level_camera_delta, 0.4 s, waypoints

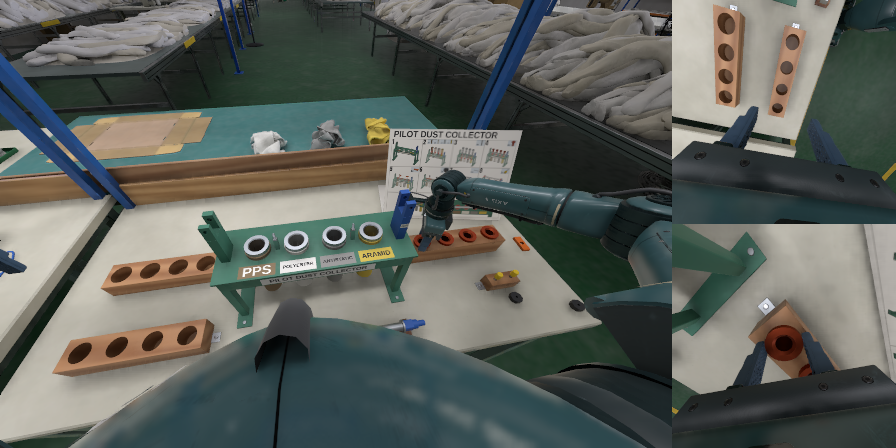R 266 544 420, -1 100 0, 29 1 96, 50. L -472 287 133, 0 100 1, 16 1 -99, 70. Base. Head -10 48. Camera 618, 0 75 67, 100 0 0

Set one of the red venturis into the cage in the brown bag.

R500490500500500500492 L500500500
